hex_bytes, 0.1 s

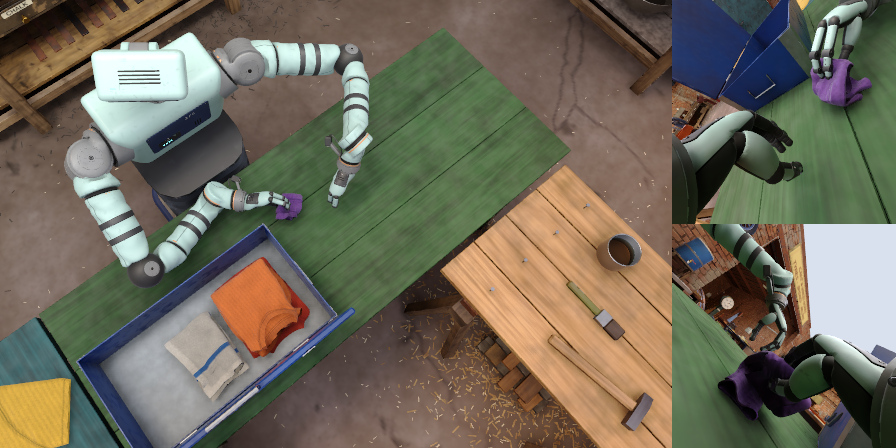R -122 1422 518, 78 61 -10, 61 -79 -7, 7, tips 15 30 104, 18 51 105, 3 50 105. L 29 1398 542, 0 100 0, 36 0 93, 24, tips 13 -21 104, 18 -58 106, 3 -58 105. Base. Camera 1470, 2 95 31, 100 -2 0

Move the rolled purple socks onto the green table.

8067DD7FD7E0805807FFF800800800800800800800800800800800800800800800B3A800800800800800800800800800800800800
